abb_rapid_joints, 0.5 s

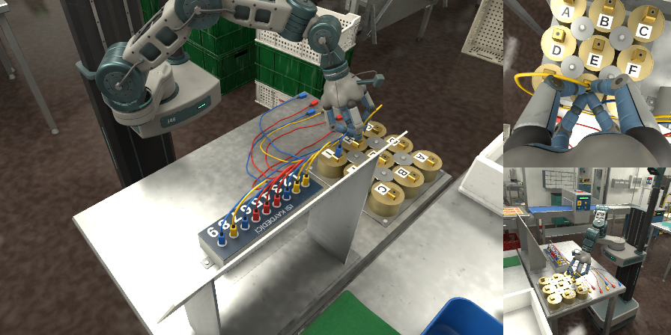R joints 45 -95 42 70 19 44 155, 608 272 86, 42 14 -90, -44 -84 -33, 5, tips 0 -15 155, 19 0 156, 0 8 152, -9 0 152. Torso joints 560. Base. Camera 1009 -427 717, -53 46 -71, 66 75 -1
MoveAbsJ [44.8,-95.5,42.1,69.7,19.3,44.3,155.0], vmax, fine, tool0;
g_MoveTo 4.9;
Set_thumb [0.0,-15.5,154.8];
Set_index [19.3,0.0,156.2];
Set_middle [0.0,8.5,152.0];
Set_ring [-9.0,0.0,152.0];
Set_torso [559.9];
Set_base [0.0,0.0,0.0];

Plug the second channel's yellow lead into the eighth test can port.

MoveAbsJ [44.6,-95.0,43.2,69.8,18.5,44.0,155.4], vmax, fine, tool0;
g_MoveTo 0.0;
Set_thumb [0.0,4.5,143.2];
Set_index [-13.2,0.0,134.6];
Set_middle [0.0,-13.0,136.5];
Set_ring [12.8,0.0,136.6];
